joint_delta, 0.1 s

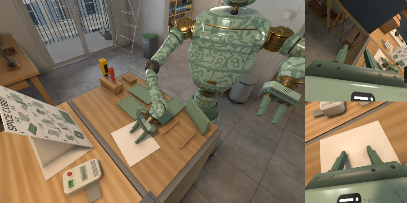R joints 56 28 -65 69 32 -84 -69, 649 -319 28, 58 -46 -68, -62 -78 0, 62. L joints 85 60 -76 129 66 -78 -73, 536 199 293, 77 -21 -61, 1 -94 34, 50. Torso joints 338. Base. Camera 1026 -56 704, -67 -28 -68, -38 92 -1

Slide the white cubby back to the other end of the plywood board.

R486531508578516463505501 L500500500501500499501500 B500500500
